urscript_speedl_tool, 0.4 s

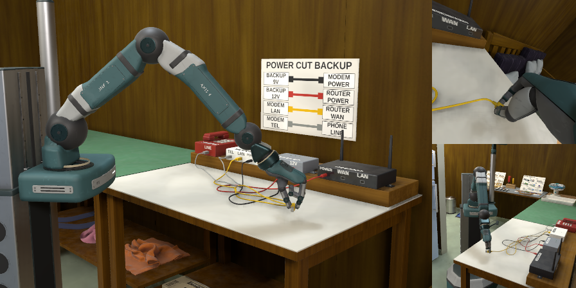R 216 406 1328, 9 98 16, 95 -3 -31, 0, tips 15 36 124, 16 56 126, 7 45 63. Base. Camera 453, 0 17 99, 100 1 0

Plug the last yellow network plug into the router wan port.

speedl(in_tool([-0.010, -0.002, 0.060, 0.00, 0.00, 0.00]), a=5)
rq_move(255)
set_thumb([-0.001, -0.019, 0.010])
set_index([-0.004, 0.019, 0.008])
set_middle([0.000, 0.000, 0.000])
set_base([0.000, 0.000, 0.000])
